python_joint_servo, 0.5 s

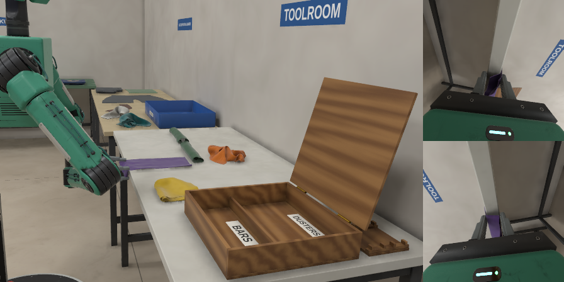R joints 40 19 -114 107 -56 -95 16, 423 17 836, 98 20 -5, -5 -1 -100, 31. L joints 24 44 -96 117 -69 -79 18, 420 136 837, 98 -16 -8, 8 0 100, 32. Torso joints 704. Base. Camera 299 -1587 1378, 28 93 -24, 96 -28 4
right.servo_j([0.697, 0.336, -1.994, 1.861, -0.977, -1.660, 0.275])
right.gripper.move(0.031)
left.servo_j([0.422, 0.766, -1.684, 2.035, -1.200, -1.371, 0.319])
left.gripper.move(0.032)
torso.move(0.704)
base.move(0.000, 0.000, 0.000)

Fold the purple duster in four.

right.servo_j([0.697, 0.334, -1.998, 1.863, -0.985, -1.669, 0.262])
right.gripper.move(0.046)
left.servo_j([0.419, 0.767, -1.685, 2.042, -1.215, -1.379, 0.314])
left.gripper.move(0.047)
torso.move(0.705)
